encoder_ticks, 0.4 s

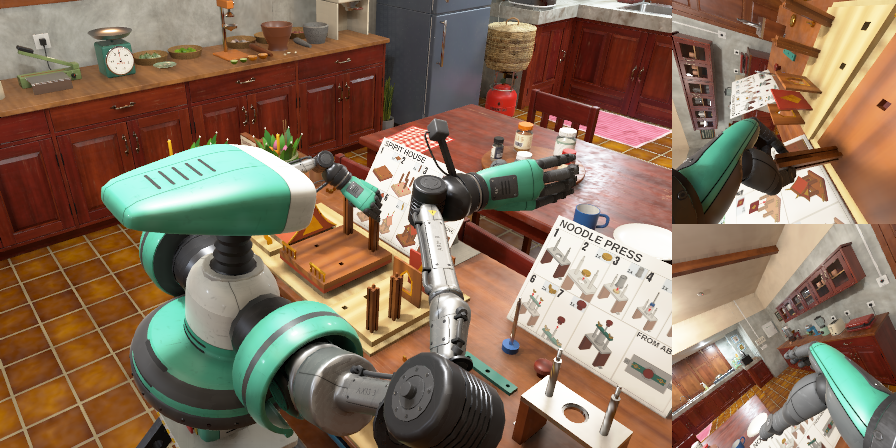R joints 12 117 37 132 52 -66 151, 478 -233 597, 90 38 -20, 43 -86 29, 96, tips 15 -12 123, 21 106 124, 4 106 125, -13 107 122, -28 104 102. L joints 74 62 -62 73 114 -58 -102, 635 352 175, 61 4 -79, -4 100 1, 8, tips 15 -30 124, 16 -60 125, 7 -45 63, -10 -43 56, -22 -41 51. Torso joints 253. Base. Camera -274 -742 986, 50 70 -51, 82 -58 0
2186,3385,2468,3552,2638,1292,3763,96,15,-12,123,21,106,124,4,106,125,-13,107,122,-28,104,102,2887,2753,1344,2878,3342,1393,883,8,15,-30,124,16,-60,125,7,-45,63,-10,-43,56,-22,-41,51,253,0,0,2048

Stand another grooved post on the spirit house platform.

2186,3384,2468,3552,2638,1292,3763,96,15,-12,123,21,106,124,4,106,125,-13,107,122,-28,104,102,2886,2753,1344,2878,3342,1393,882,13,15,-26,124,15,-64,126,7,-45,63,-11,-43,56,-21,-41,52,253,0,0,2048
